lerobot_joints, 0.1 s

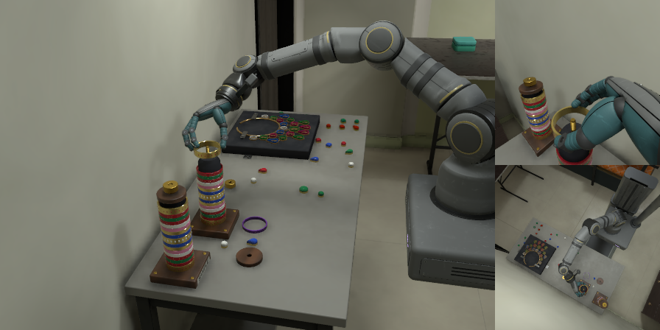R joints 38 56 38 63 35 60 -41, 611 26 216, -21 71 -67, 92 37 10, 49, tips 12 7 105, 17 64 105, 3 74 106. Torso joints 537. Base. Camera 262 980 709, 23 -85 -48, -97 -24 -4
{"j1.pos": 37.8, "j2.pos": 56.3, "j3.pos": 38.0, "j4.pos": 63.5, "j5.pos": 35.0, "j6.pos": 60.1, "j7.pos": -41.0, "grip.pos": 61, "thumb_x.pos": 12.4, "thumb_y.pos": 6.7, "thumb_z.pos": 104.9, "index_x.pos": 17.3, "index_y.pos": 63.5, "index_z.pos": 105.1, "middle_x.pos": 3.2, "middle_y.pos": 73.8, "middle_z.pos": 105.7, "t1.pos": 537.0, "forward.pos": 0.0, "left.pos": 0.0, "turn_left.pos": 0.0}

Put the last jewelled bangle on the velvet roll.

{"j1.pos": 38.1, "j2.pos": 58.8, "j3.pos": 37.8, "j4.pos": 64.6, "j5.pos": 35.0, "j6.pos": 58.3, "j7.pos": -43.9, "grip.pos": 43, "thumb_x.pos": 12.4, "thumb_y.pos": 13.2, "thumb_z.pos": 104.8, "index_x.pos": 17.3, "index_y.pos": 62.8, "index_z.pos": 105.1, "middle_x.pos": 3.5, "middle_y.pos": 67.2, "middle_z.pos": 105.0, "t1.pos": 537.1, "forward.pos": 0.1, "left.pos": 0.0, "turn_left.pos": 0.0}
